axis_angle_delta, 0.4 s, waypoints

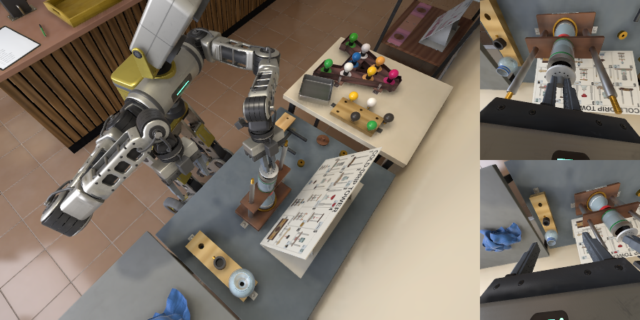R 328 -287 1083, 33 -9 -94, 24 97 0, 84. L 486 -120 1025, 30 -16 -94, 48 88 0, 14. Base. Camera 586 -487 1729, -23 43 -87, 90 44 -2

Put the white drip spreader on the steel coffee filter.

right position: 0.0 0.0 0.0; rotation: 0.91 0.33 0.27 0.4
left position: 0.0 0.0 -1.0; gripper: 0.0
